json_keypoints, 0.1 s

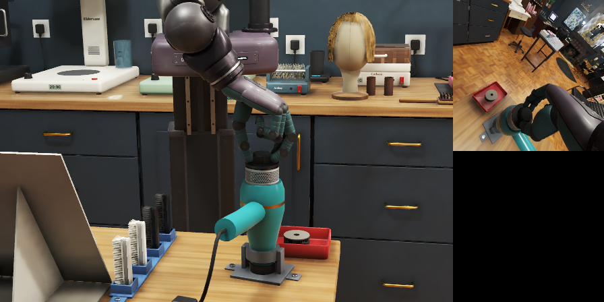R 582 94 212, 0 0 -100, -1 100 0, 26, tips 14 25 124, 24 66 125, 6 66 125, -10 40 61, -21 40 55. Base. Camera 1663 -14 497, -97 4 -25, 5 100 -2
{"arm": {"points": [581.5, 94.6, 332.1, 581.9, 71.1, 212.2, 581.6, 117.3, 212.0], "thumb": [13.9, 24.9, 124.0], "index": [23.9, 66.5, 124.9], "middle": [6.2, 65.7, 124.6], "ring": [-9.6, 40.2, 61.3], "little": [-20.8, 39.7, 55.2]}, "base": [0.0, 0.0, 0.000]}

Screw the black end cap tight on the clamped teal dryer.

{"arm": {"points": [580.3, 94.3, 332.7, 571.4, 81.6, 212.7, 589.7, 107.0, 212.7], "thumb": [17.3, 45.1, 118.9], "index": [22.5, 58.8, 122.4], "middle": [6.3, 58.0, 121.5], "ring": [-9.6, 40.2, 58.4], "little": [-20.5, 39.8, 54.0]}, "base": [-0.2, -0.1, 0.000]}
